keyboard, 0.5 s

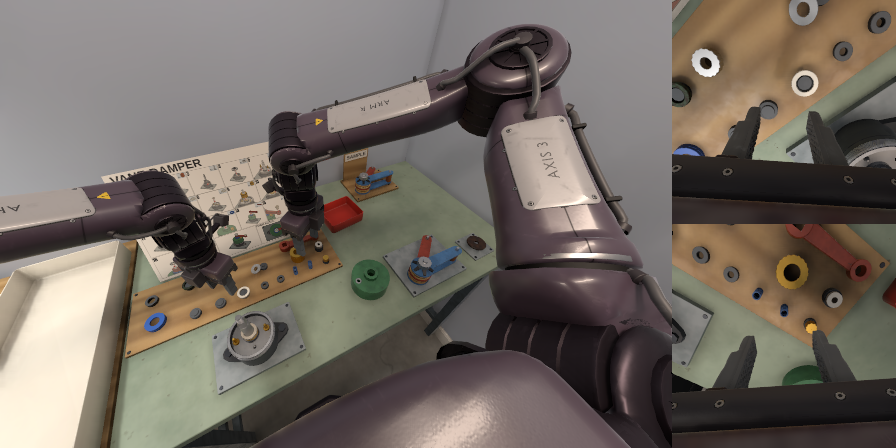R -72 447 361, 0 100 -1, 43 0 90, 55. L -273 497 263, 0 100 0, 95 0 -32, 45. Base. Camera 569, 0 73 69, 100 0 0

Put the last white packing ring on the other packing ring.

R> d29 f19 w55 e2 L> d27 f26 w14
